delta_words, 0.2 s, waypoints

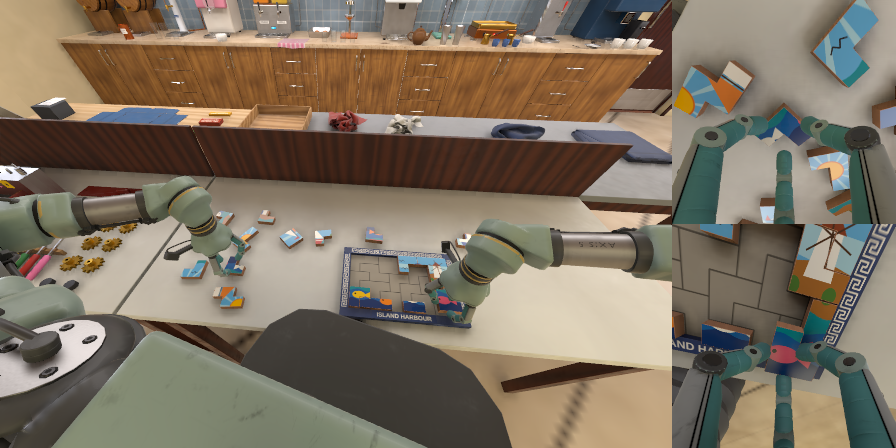R 271 540 220, 0 100 0, 94 0 -35, 30, tips 0 -24 146, 19 11 146, -21 12 146. L -306 544 341, 0 100 0, -94 0 35, 40, tips 0 28 147, 24 -14 146, -24 -14 147. Base. Head 19 48. Camera 589, 0 75 67, 100 0 0

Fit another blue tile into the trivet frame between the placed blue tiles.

R right 2 down 8 close 14t500511496i486491493m514493494 L left 1 down 17 near 2 tipaway 0 open 3t500500500i501499500m498499500 B501500499 E500500
